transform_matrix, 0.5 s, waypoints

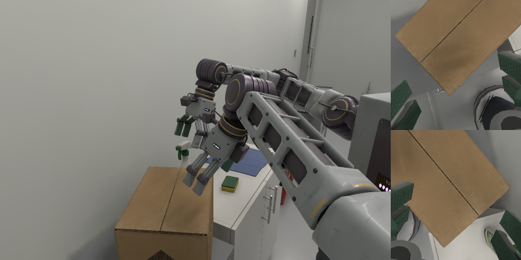R 489 -411 383, 36 11 -93, 26 -96 -1, 112. L 490 -190 385, 29 -32 -90, -75 -66 -1, 112. Camera 629 322 705, -20 -91 -35, -97 22 -2
right matrix: 0.895 0.264 0.360 0.489 0.241 -0.964 0.109 -0.411 0.376 -0.010 -0.926 0.383; gripper: 0.112
left matrix: 0.595 -0.751 0.286 0.490 -0.681 -0.660 -0.317 -0.190 0.427 -0.006 -0.904 0.385; gripper: 0.112

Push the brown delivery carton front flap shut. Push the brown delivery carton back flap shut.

right matrix: 0.894 0.265 0.362 0.487 0.242 -0.964 0.107 -0.411 0.377 -0.008 -0.926 0.383
left matrix: 0.596 -0.751 0.286 0.489 -0.680 -0.661 -0.317 -0.189 0.427 -0.006 -0.904 0.385
